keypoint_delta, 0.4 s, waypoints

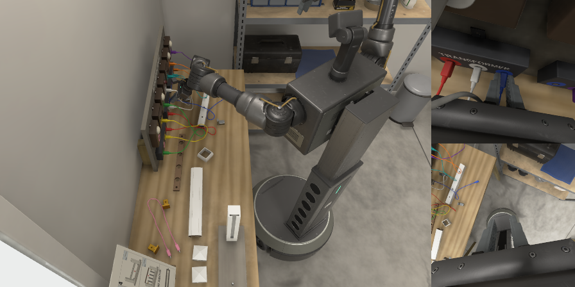R 370 752 1247, -12 98 17, 82 0 58, 26. L -235 1240 1193, -66 75 0, 0 0 100, 12. Base. Camera 2101, 0 81 59, 100 0 0

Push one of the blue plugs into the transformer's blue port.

R501500500498500500498500500 L501501500498498514497498486 B500500500
